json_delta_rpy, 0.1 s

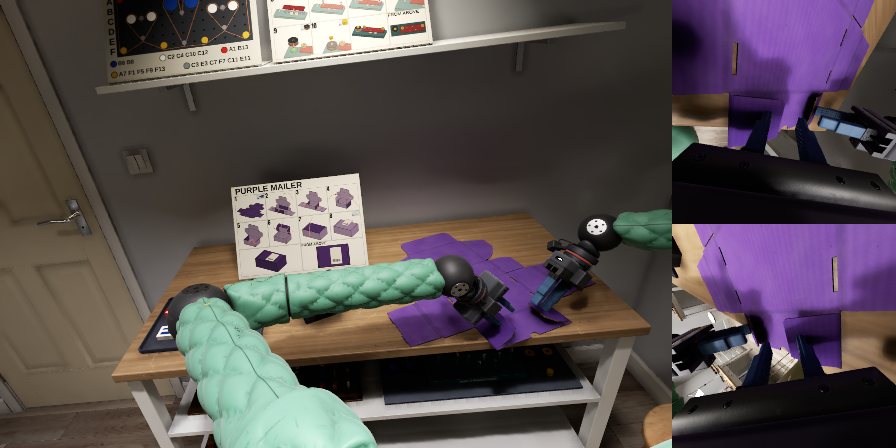R 719 -124 46, -26 62 -74, 29 -69 -67, 35. L 684 -22 46, 26 -62 -74, 28 -69 67, 34. Base. Camera -25 245 675, 88 12 -45, 8 -99 -11

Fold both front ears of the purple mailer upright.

{"right": {"position": {"x": 0.1, "y": 0.5, "z": -2.8}}, "left": {"position": {"x": 0.9, "y": -0.6, "z": -2.5}}}
